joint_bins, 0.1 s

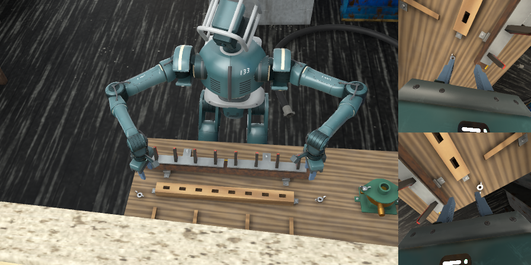R joints 85 58 -83 92 -92 92 -37, 489 -328 139, 0 1 -100, 95 -32 -1, 47. L joints 97 66 -93 101 -87 93 -41, 450 347 174, 0 0 -100, -97 -24 0, 47. Torso joints 376. Base. Camera 1388 123 1589, -61 -14 -78, -13 99 -7

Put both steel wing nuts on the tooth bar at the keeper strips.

121 124 126 112 125 119 125 108 125 127 120 116 127 117 123 109 128 128 128 128
